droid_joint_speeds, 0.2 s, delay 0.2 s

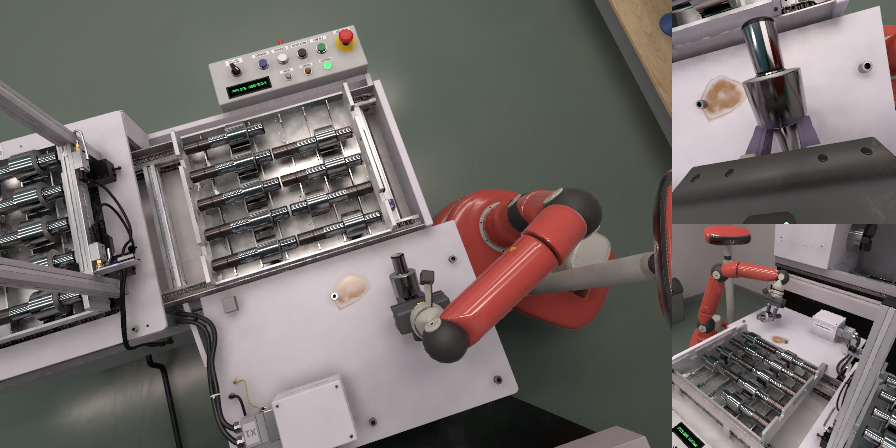R joints -75 14 -6 78 -20 98 113, 284 386 811, 28 -29 -92, -71 -71 0, 30. Torso joints 195. Camera 401 509 1765, 10 -20 -97, -89 -46 0

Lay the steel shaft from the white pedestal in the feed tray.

[0.00, 0.01, 0.00, -0.09, 0.00, 0.08, -0.02, 1.00, 0.000]
